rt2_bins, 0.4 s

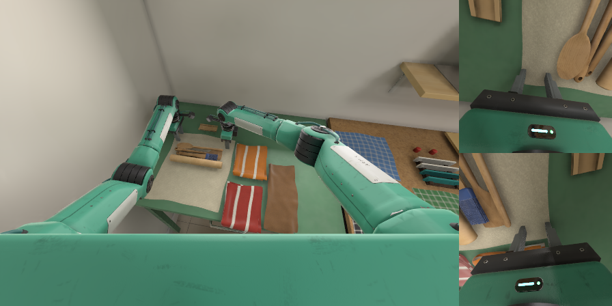R 683 6 793, 1 0 -100, 98 -19 1, 41. L 734 264 794, 0 -1 -100, -98 18 0, 40. Base. Head 0 55. Camera 127 1 1505, 57 0 -82, 0 -100 0

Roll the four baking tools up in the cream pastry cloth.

0 126 129 128 128 128 128 174 126 128 128 129 129 128 175 128 128 128 128 128
